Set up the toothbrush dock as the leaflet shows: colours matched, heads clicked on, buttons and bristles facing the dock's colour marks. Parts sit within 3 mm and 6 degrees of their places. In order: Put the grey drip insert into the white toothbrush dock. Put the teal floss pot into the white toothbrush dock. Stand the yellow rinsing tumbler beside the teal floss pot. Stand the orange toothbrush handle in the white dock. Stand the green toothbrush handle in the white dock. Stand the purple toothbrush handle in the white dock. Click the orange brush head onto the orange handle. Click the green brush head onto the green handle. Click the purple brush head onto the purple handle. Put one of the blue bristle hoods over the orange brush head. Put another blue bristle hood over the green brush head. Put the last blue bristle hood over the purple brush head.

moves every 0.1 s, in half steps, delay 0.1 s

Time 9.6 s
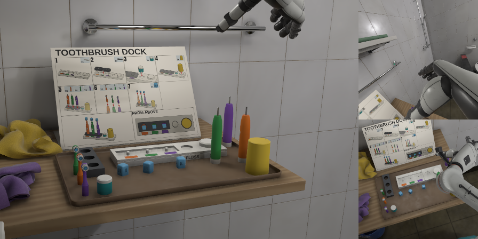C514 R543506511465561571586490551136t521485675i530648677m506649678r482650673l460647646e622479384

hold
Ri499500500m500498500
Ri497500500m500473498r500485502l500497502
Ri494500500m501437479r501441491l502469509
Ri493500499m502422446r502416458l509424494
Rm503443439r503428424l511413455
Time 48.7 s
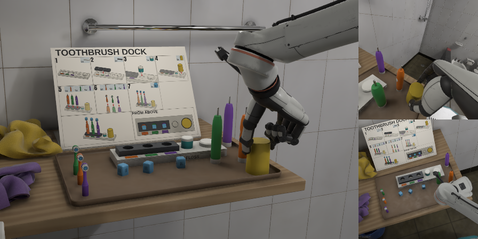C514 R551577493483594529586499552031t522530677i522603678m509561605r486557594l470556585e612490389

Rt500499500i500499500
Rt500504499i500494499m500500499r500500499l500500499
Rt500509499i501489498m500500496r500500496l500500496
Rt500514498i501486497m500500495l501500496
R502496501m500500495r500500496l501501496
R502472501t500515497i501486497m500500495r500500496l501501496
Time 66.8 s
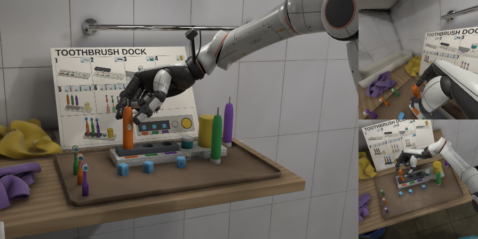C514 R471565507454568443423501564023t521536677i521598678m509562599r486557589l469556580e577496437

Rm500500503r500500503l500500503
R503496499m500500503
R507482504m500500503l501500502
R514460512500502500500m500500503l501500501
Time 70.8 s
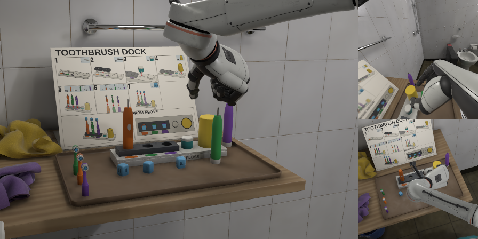C514 R520549505479572567595499531023t521536677i522598678m509562605r486557594l470555584e593487404

R525524488498536499500
R519530489498532499500
R512534489498526499500
R507534490498516499500
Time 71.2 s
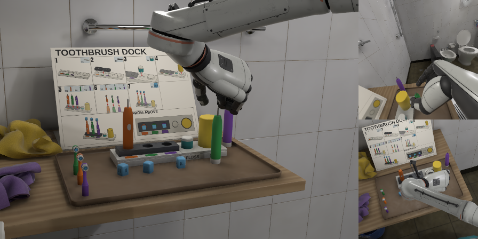C514 R525553503494572570600499509023t521536677i522598678m509562605r486557594l470555584e587488408

R503532492
R502522494
hold
hold
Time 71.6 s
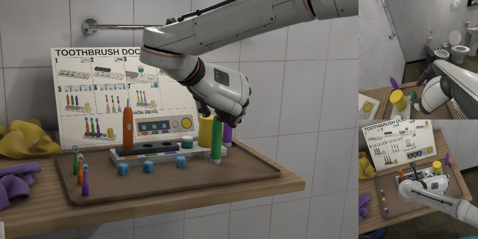C514 R526559502499572570600499502023t521536677i522598678m509562605r486557594l470555584e583488409

R503498499
hold
hold
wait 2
R502518508
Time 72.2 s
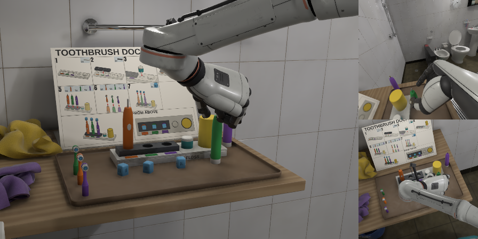C514 R526559502499572569600499502023t521536677i522598678m509562605r486557594l470555584e583488409

R501536517
R502538518
R503526514
R503512507
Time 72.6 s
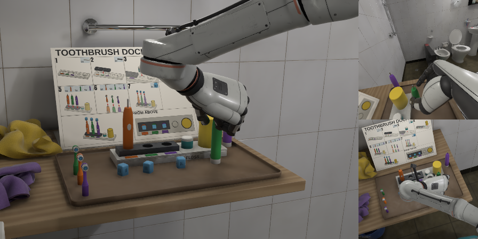C514 R526566504500572569600499502023t521536677i522598678m509562605r486557594l470555584e580489411

R502502501
hold
hold
Rt500505500i500494500
hold
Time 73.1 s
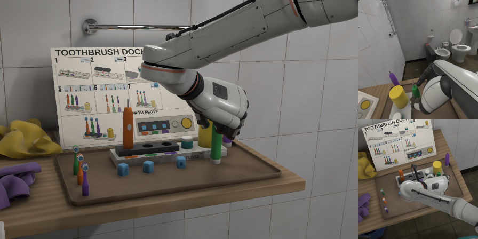C514 R526567505499572569600499502023t521536677i522598678m509562605r486557594l470555584e580489412

Rt500505500i500494500
Rt500505500i500494500
Ri500494500
Rt499504500i500493500
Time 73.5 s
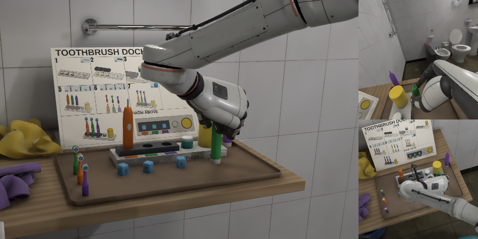C514 R526567505499572569600499502011t522543677i522589679m509562605r486557594l470555584e580489412

Rt500504500i501493500
Rt500502499i501496499
Rt500508498i501492497m500500498r500500498l500500498
Rt501513496i502488495m500499495r500500496l501500496
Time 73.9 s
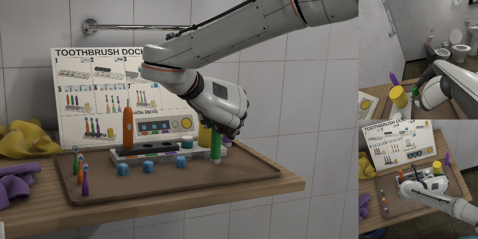C514 R526567505499572569600499502010t521543677i522586679m509562605r486557594l470555584e580489412

R502488501t501515496i502487496
R503466499500498500500t501515496i502487496m500500495r500500496l501501496
R503454499500488500500m500500495r500500496l501501496
R500456500500476500500r499500496
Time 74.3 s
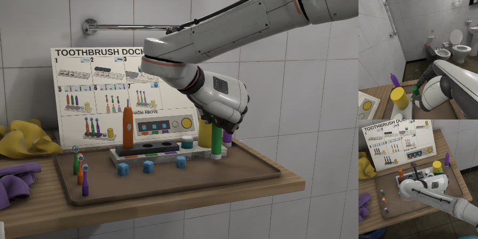C514 R526563505498572569600499504008t521544676i522585678m509562599r486557589l470556579e581489411

R499464502500468500500t502515496m500500496r499501496l500501497
R496470502500464500500m500500496r500501496l500501497
R493474503502464501500
R488480504502464501500m500500496r500501496l500501497
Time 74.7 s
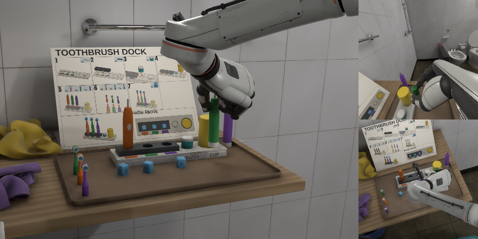C514 R523555506479572566595499532008t521545676i522585678m509562594r486557583l470558575e596487403

R485484504500464500500
R485488504500464500500m500501497r499502498
R487490506500464500500m500502498r499502499l500501499
R487492506499464502500
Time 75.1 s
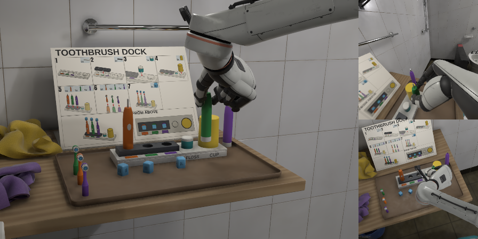C514 R519553507464573559585499553008t521545676i522585678m510563591r486559581l469559573e603487399

R485494504499464502500m500501499r500502499
R487496506502464501500
R487498506502464501500
R486498507499462502500
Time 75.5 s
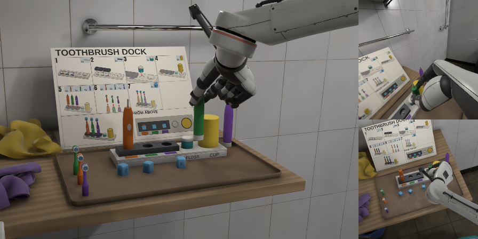C514 R514552507448573544564499577009t521545676i522585678m510564590r486561580l469559572e612489392

R486498507499464502500
R486498507500464500500
R487500506500464500500
R486500507499466502500
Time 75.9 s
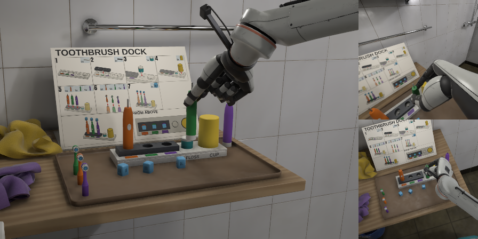C514 R510553508438573527540500591009t521545676i522585678m510564589r486561580l469559572e613490387

R487498508501468503500
R490496508502472501500
R491498506502476501500
R491500506500478500500
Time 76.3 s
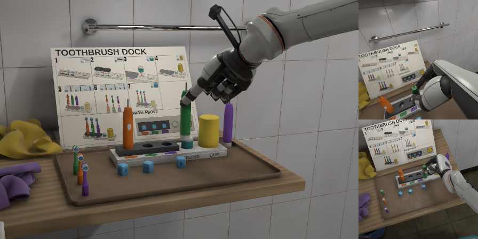C514 R506553508433573513519500598009t521545676i522585678m510564589r486561580l469559572e609490386

R491500506499480502500
R491498506499480502500
R491498506500480500500
R488500507500478500500
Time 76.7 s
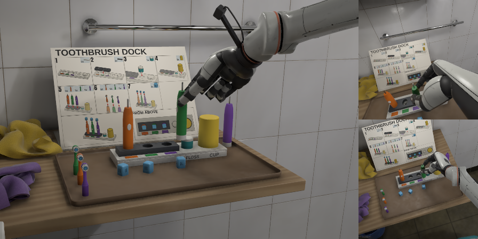C514 R504553509432573503506501600009t521545676i522585678m510564589r486561580l469559572e607489388

R487500506501474503500
R486500507501472503500
R484498506500468500500
R481498507500466500500
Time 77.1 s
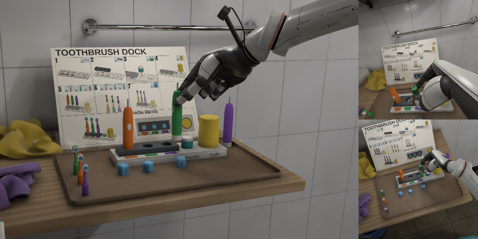C514 R501553509432573489486501599009t521545676i522585678m510564589r486561580l469559572e602488393

R480498508501464503500
R479500510501464503500
R477500509499464502500
R477500506499464502500
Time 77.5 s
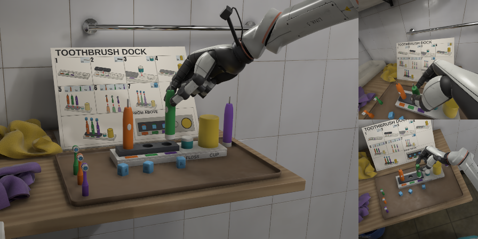C514 R497553510437573472460501591009t521545676i522585678m510564589r486561580l469559572e595487405

R478502507499464502500
R476502508499464502500t503515496
R473502508499464502500
R471500507499464502500
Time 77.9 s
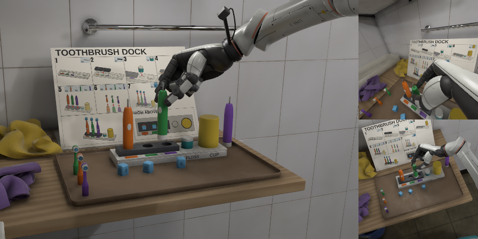C514 R491554511449572453433501574009t522545677i522585678m510564589r486561580l469559572e587490425

R469502506499466502500
R471504504499468502500
R473506504499472502500
R478508504499478502500
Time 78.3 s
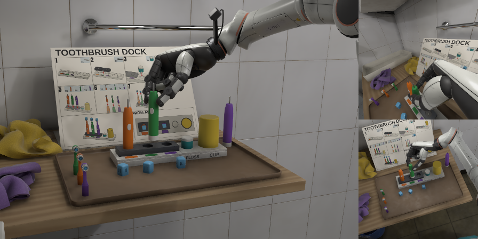C514 R485555512462572442417501556009t523545677i522585678m510564589r486561580l469559572e580497440

R486510503499484502500
R493512500500490500500
hold
hold
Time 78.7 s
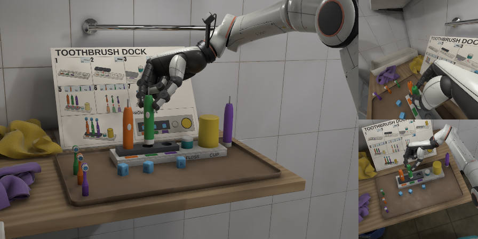C514 R483557512467572438412501548009t523545677i522585678m510564589r486561580l469559572e578500445

hold
R502498501
hold
R501498498
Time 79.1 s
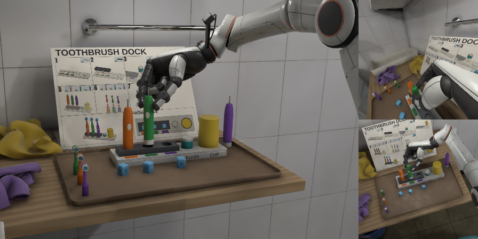C514 R483557512467572439412501548009t523545677i522585678m510564589r486561580l469559572e577500445

hold
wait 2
R500502500501500503500
R500504500502500504500
hold
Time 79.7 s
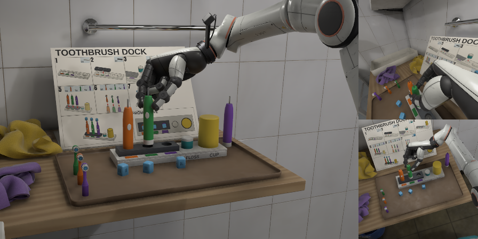C514 R482558512466571439412500548009t523545677i522585678m510564589r486561580l469559572e577500445

R503500499
R503504499
R501508498
R501508498
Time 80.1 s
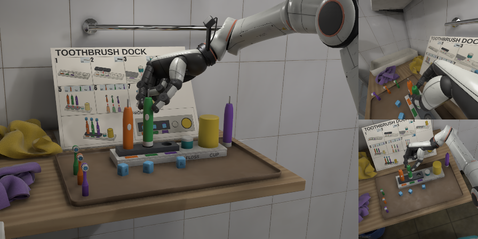C514 R482559512466572439413499548009t523545677i522585678m510564589r486561580l469559572e578500445

R501508498
R501508498
R501508498
R501508498
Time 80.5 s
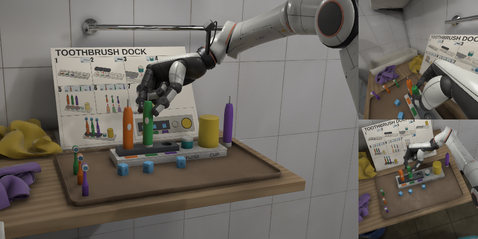C514 R482561512466572439413499548009t523545677i522585678m510564589r486561580l469559572e577500445

R503508499
R503508499t501515496
R501508498
R501504498
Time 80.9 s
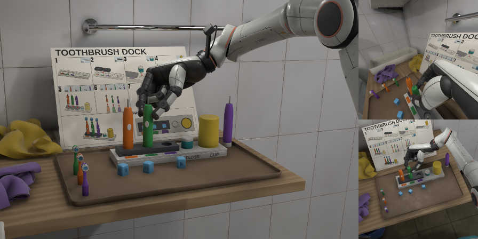C514 R482564512466572439412499548009t523545677i522585678m510564589r486561580l469559572e577500446

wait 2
Rt500514496i502488496
Rt500507498i501494498
Rt500499500i500501500
hold
Rt500498500i500501500
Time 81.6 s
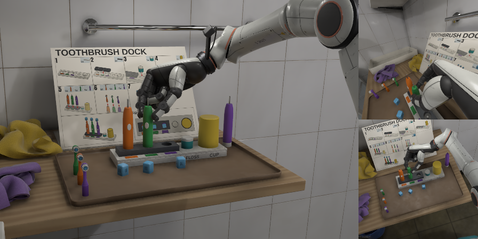C514 R482564512466572439413499548011t523544677i522587678m510564589r486561580l469559572e577500446

Rt500498500i500502500
Rt500497500i499503500
Rt500492500i499510500m500501504r500498506l500499502
Rt499494500m499498509r500498505l501497508
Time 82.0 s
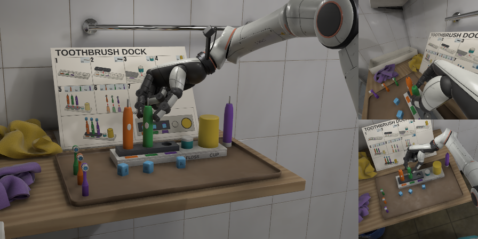C514 R482564512466572439413499548017t522540677i522591678m510564590r486560581l469559573e577500446

Ri500506500m499499506r500496506l500498505
Rm499498509r500498507l501498508
Rm500499507r500499506l501499506
Rm500499507r500501505
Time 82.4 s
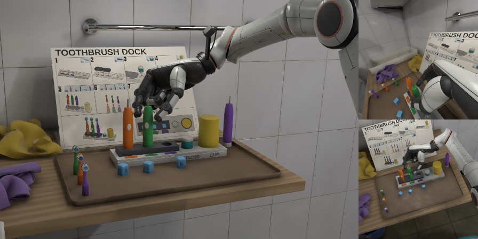C514 R482564512466572439412499548023t522536677i522598678m509562599r486557589l469556581e577500446

Rr500500503
Rm500501502r500500503l500500501
R503498499500508500500
R504498498500518500500
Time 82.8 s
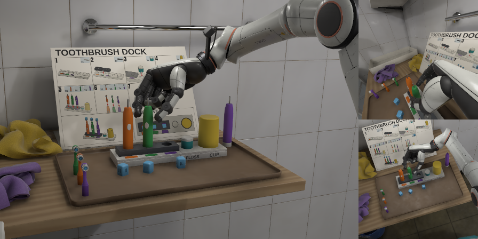C514 R482564512464572440414500550023t522535677i522598678m509562605r486557594l470556584e578500445

R506498494500528500500m500500501
R507498493502534501500
R508498491503538499500
R508498491501542498500
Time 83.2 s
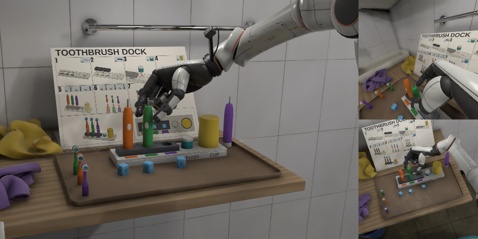C514 R483564512453571448426499567023t522535677i522598678m509562605r486557594l469556584e581495436

R507498493501546498500
R507498493501546498500
R507498490503544499500
R505498489503540499500
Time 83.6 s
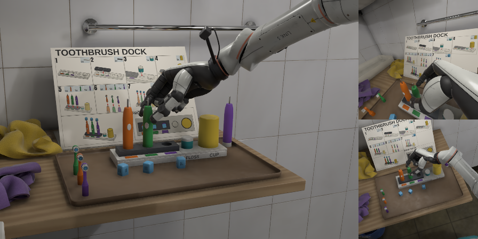C514 R483564512439572467452500588023t522535677i522598678m509562605r486557594l470556584e587489420

R504498491501536498500
R502500494501530498500
R501498496501520498500
hold
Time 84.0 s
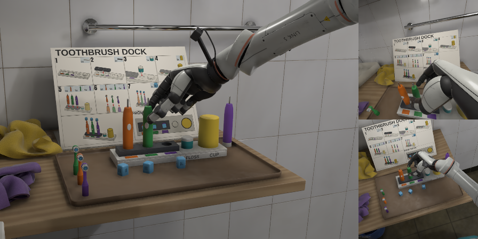C514 R484565511433572484476499597023t522535677i522598678m509562605r486557594l470556584e592487409

hold
hold
Rt500501500i500498500
Rt500505500i500494500
hold
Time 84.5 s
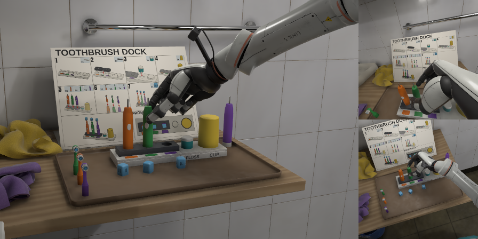C514 R483564511433573485477499597022t522536677i522597678m509562605r486557594l470556584e593487408

Rt500505500i500494500
Rt500504500i500494500
Rt499504500i500493500
Rt499504500i500493500
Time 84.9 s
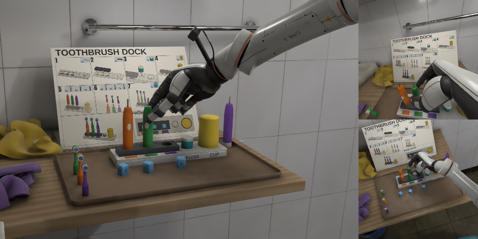C514 R483564511433573485477499597012t522542677i522589679m509562605r486557594l470556584e593487408

Rt500504500i501493500
Rt501503499i501495498r500500499
Rt501509497i502491496m500500496r500500496l501500497
Rt501514496i502487495l501501496
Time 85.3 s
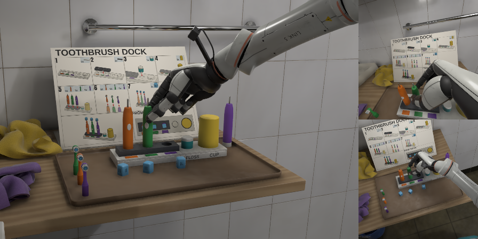C514 R483564511433573485477499597010t522542677i522585679m509562605r486557594l470556584e593487408

R502498501499494502500t501515496m500500495r500500496
R502498501499486502500m500500495r500500496l501501496
R501498503500480500500r500500496
R499498504500474500500m500500496r500500496l501501497
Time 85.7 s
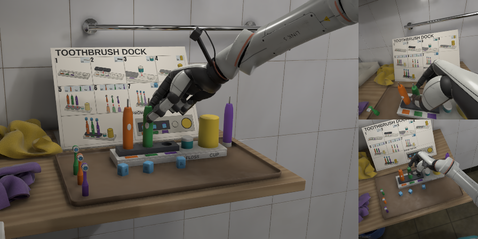C514 R483564511434572481472500596009t522544676i523585678m509562600r486557589l470557580e592487410

R498498506500470500500m500500496r499501496l500501497
R498498506499468502500
R498498506499466502500m500500496r500501496l500501497
R498498506501466503500i502487496m500500496r500501496l500501497
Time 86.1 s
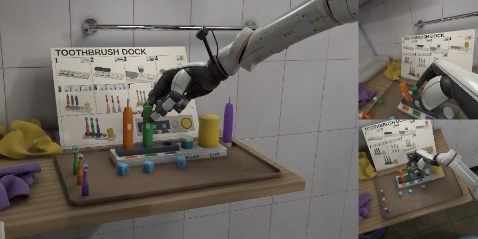C514 R483564511439573467452500588009t522544676i523585678m509562595r486558584l470558576e588489418

R498498503499468502500
R499498504499470502500m500501497r499502498l500501498
R498498503499474502500
R499498502500478500500
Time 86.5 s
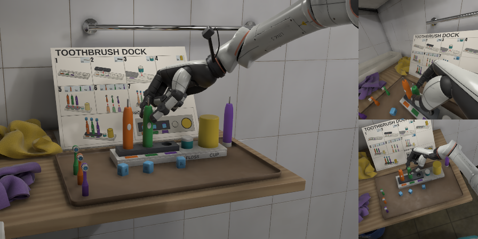C514 R483564512449572453432499573009t522544676i523585678m509563591r486559580l469559573e584492430

R500496500500486500500m500501499r500502499
hold
hold
hold
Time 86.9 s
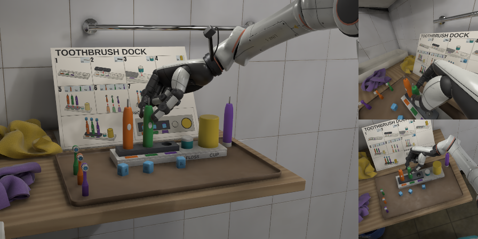C514 R483564512454572448424500566009t522544676i523585678m509564589r486561579l469560572e582494435

hold
Rt501510497i501491497
Rt500503499i500497499
Rt500499500i500501500
Rt500499500i500501500
